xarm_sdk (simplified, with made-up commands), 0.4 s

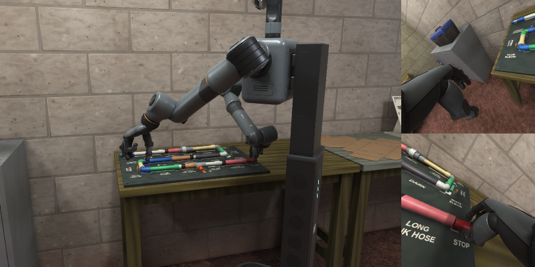R 166 -171 30, 17 -16 -97, 50 -84 22, 7, tips 18 35 122, 25 69 125, 6 47 124, -14 43 56. L 385 456 185, 0 1 -100, -99 -14 0, 56, tips 16 -11 123, 27 -83 124, 6 -83 124, -13 -40 67. Base. Camera -360 1380 543, 46 -86 -23, -88 -47 0
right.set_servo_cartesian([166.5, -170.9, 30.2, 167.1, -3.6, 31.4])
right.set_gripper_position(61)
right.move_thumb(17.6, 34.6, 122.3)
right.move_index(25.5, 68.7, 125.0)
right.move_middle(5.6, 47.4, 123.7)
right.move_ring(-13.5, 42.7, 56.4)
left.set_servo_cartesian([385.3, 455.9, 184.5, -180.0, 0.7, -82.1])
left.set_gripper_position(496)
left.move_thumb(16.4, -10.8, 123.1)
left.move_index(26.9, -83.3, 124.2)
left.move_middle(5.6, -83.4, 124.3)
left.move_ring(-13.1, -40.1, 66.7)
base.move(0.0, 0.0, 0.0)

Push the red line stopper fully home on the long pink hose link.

right.set_servo_cartesian([175.4, -163.0, 30.2, 167.0, -3.6, 31.4])
right.set_gripper_position(5)
right.move_thumb(20.4, 50.3, 116.6)
right.move_index(24.5, 54.6, 121.1)
right.move_middle(5.6, 45.6, 122.3)
right.move_ring(-13.4, 42.7, 56.3)
left.set_servo_cartesian([385.5, 455.6, 184.6, -180.0, 0.7, -82.1])
left.set_gripper_position(499)
left.move_thumb(16.3, -10.7, 123.1)
left.move_index(27.3, -83.3, 124.3)
left.move_middle(5.6, -83.7, 124.3)
left.move_ring(-13.1, -40.1, 66.8)
base.move(-0.1, 0.0, 0.0)
